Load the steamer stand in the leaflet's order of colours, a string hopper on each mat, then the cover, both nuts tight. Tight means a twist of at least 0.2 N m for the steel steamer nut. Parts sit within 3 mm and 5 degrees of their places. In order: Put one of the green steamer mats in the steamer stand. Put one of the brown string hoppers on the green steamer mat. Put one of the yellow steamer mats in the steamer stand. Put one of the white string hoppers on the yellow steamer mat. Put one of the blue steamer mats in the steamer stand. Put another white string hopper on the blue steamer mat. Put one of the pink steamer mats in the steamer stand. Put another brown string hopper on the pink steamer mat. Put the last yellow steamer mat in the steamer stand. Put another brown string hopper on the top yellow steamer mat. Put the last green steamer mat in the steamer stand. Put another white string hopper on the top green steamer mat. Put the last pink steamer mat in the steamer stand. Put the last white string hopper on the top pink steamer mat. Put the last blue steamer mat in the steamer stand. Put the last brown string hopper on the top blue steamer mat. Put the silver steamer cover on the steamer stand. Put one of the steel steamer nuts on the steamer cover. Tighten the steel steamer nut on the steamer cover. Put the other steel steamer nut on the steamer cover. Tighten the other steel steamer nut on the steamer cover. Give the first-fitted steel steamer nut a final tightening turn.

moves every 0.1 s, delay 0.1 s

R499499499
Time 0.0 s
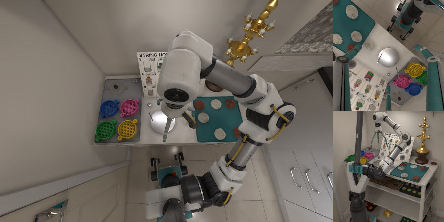C571 R504619279500600500401500483175t500404700i583548700m417548700e582588275

R499497498
R499493497e502497498
R499487496501500500500e502491495
R500480495e502484492
R500475495e502479490
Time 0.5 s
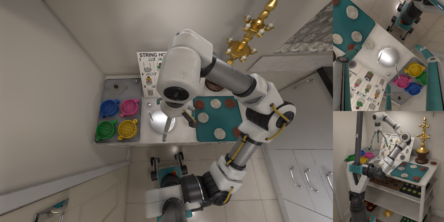C572 R504618280500600500401500483175t500404700i583548700m417548700e582587275

R499470496501500500500e501476489
R499468498e499474489
R499468498e499474489
R499472499e500476491
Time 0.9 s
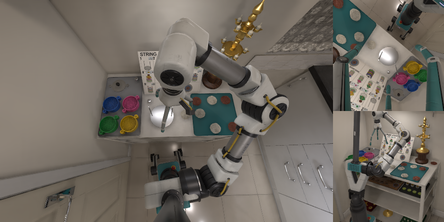C571 R502618291500600501401500483175t500404700i583548700m417548700e579588283

R499472499e500475490
R499473499e501476491
R499473499e501475491
R499471499e500474491
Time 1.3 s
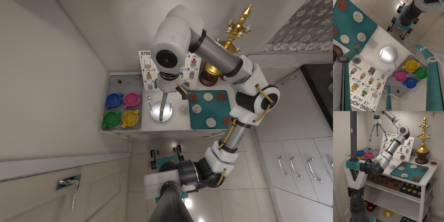C571 R500619303500600501401500483175t500404700i583548700m417548700e577590292

R499472499e500474491
R499473499e500475492
R499474499e501476493
R499473499e500475493
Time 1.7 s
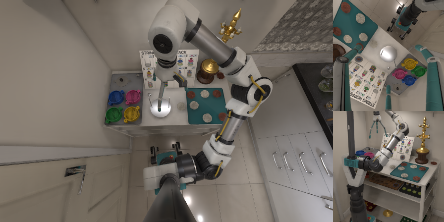C571 R498620315500600501401500483175t500404700i583548700m417548700e574591300

R498473499e500475493
R498473499e500475494
R498473500e500474494
R499471500500500500500e500473494
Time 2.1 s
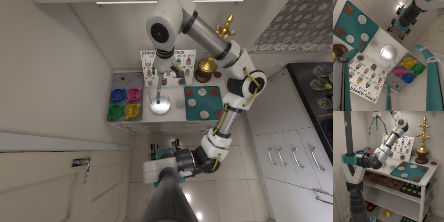C571 R496621325500600501401500483175t500404700i583548700m417548700e572592307

R499471500e500473494
R499471500e500474495
R499472500e500474495
R499474500e500475496
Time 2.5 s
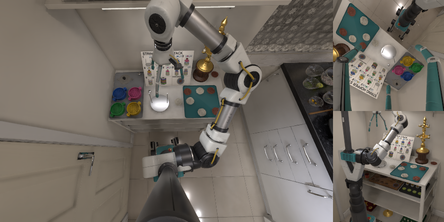C571 R495622333500600501401500483175t500404700i583548700m417548700e570592314

R499474500500500500500e500475496
R498475499e500476497
R498475499e500476497
R498476499e501477498
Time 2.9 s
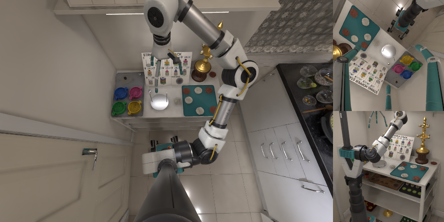C571 R494622339500600501401500483175t500404700i583548700m417548700e569591317

R499478500500500500500e502477499
R499483500e503481500
R499489500e503488501
Re502495501
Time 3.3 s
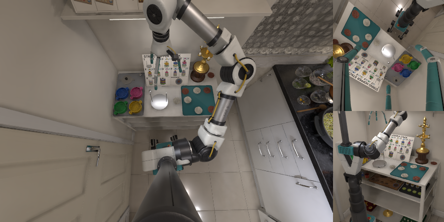C571 R493624344500600500401500483175t500404700i583548700m417548700e568593322

hold
hold
hold
R501501498500497500500t500503500i498499500m502499500
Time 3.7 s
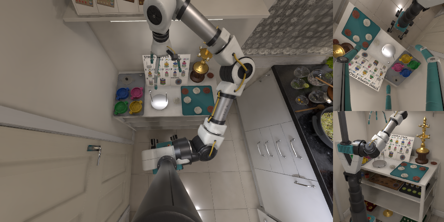C571 R492625345500600500401500483175t500404700i583548700m417548700e568593323

R504505499500494500500t500508500i493496500m507496500e509501498
R509512501500488500500t500512500i490494500m510494500e516501496
R513517501500483500500t500511500i490495500m510495500e521501493
R515521502500478500500t500511500i491495500m509495500e524502492
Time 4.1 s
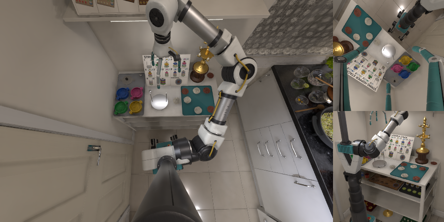C571 R494627346500600500403500475158t500415700i574542700m426542700e570593322

R517524502500476500500t500511500i491495500m509495500e526501489
R518526503500475500500t500511500i491494500m509494500e526500488
R519526503500475500500t500505500i497498500m503498500e526504491
R519526502500475500500t500510501i487493501m513493501e525511496
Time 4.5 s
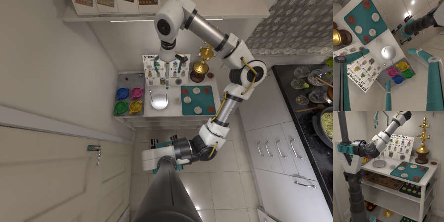C571 R500635347500600500413500450130t500430700i562536700m438536700e577593319

R518526503500475500500t500501500i499500500m501499500
R518526503500475500500t500501499i498499499m502499499
R518526503500474500500t500513499i485491499m515491499
R518526503500474500500t500501500i500499500m501500500
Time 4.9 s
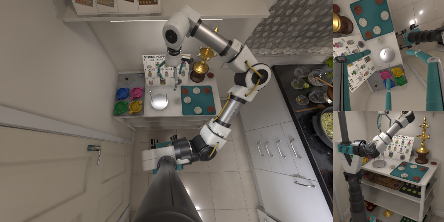C571 R506644349500600500431500428120t500434699i557533700m443533700e585597318

R519526503501475500500i504502500
R519526503501475500500
R519526503501475499500
R518526503500475499500
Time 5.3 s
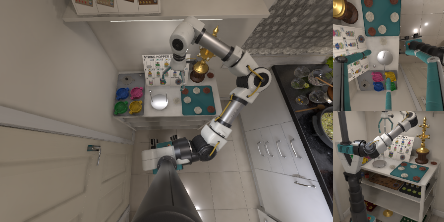C571 R513653350500600500454500411119t500434700i557533700m443533700e592604319

R518526503500475499500
R518526503500475500500e521521497
R519526503500474500500e521519495
R519526503500474500500e521520495
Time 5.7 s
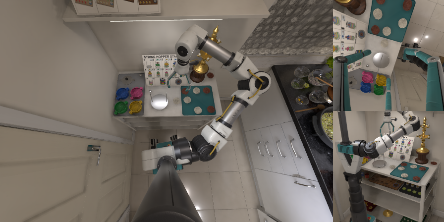C571 R519662351500600500481500402119t500434700i557533700m443533700e597611319

R519527503500475500500
R518527503500475500500
R519526503500475500500
R518526503500475500500
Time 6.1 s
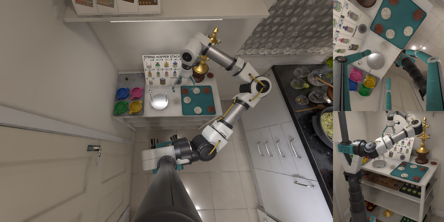C571 R525671353500600500509500400119t500434700i557533700m443533700e603618318

R518526503500475500500
R518526503501475500500
R519526503501474499500
R519525503501475499500
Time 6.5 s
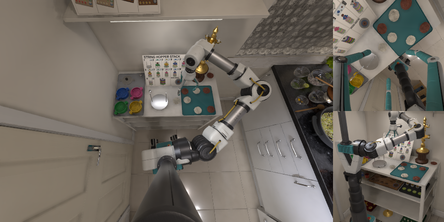C571 R531680355499600500537500407119t500434700i557533700m443533700e609625316

R519526503500475500500
R518525503500476500500
R517524502500477500500e515514488
R513519502500481500500
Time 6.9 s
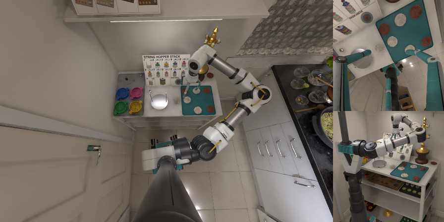C571 R538689356500600500561500421119t500434700i557533700m443533700e613631314

R509513501500486500500
R505507500
hold
hold
